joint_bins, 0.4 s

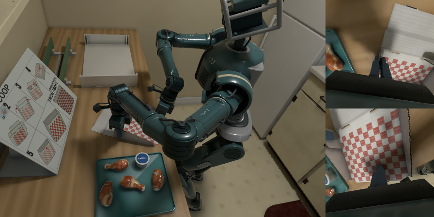R joints 90 -13 -99 101 -112 74 -59, 302 193 16, 26 26 -93, -2 -96 -28, 0. L joints 108 64 -114 109 94 -81 43, 425 314 37, 0 1 -100, -1 -100 -1, 6. Torso joints 342. Base. Camera 225 865 737, 6 -73 -68, -98 -18 12

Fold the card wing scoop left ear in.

128 128 128 128 128 128 128 0 128 128 128 128 128 127 128 48 128 128 128 128
